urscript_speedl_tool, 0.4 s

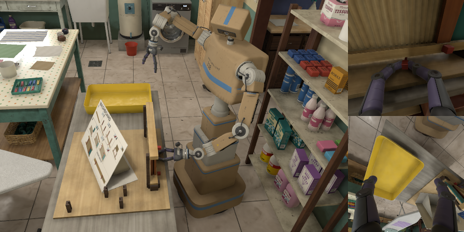R -128 879 1691, -15 98 -13, 61 -1 -79, 126, tips 0 -74 146, 0 74 147. L -44 1150 1133, -99 14 5, 6 0 100, 8, tips 0 10 145, 0 -14 146. Base. Camera 1173, 3 61 79, 100 -4 0

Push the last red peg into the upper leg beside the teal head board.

speedl(in_tool([0.001, 0.001, -0.001, 0.00, 0.00, 0.00]), a=5) # right
rq_move(0) # right
set_thumb([0.000, 0.000, 0.000]) # right
set_index([0.000, 0.000, 0.000]) # right
speedl(in_tool([0.004, -0.001, -0.087, 0.00, -0.01, -0.02]), a=5) # left
rq_move(255) # left
set_thumb([0.000, 0.000, 0.000]) # left
set_index([0.000, 0.000, 0.000]) # left
set_base([0.000, 0.000, 0.000])
